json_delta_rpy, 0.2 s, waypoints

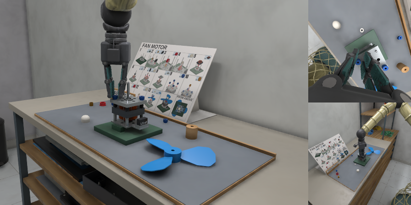R 702 -119 140, 0 0 -100, 48 -88 0, 18. Camera 52 -647 326, 83 50 -26, 52 -85 3

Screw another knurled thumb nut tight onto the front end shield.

{"arm": {"position": {"x": 1.6, "y": 6.5, "z": 0.0}, "rotation": {"roll": -0.1, "pitch": 0.0, "yaw": -0.7}}}
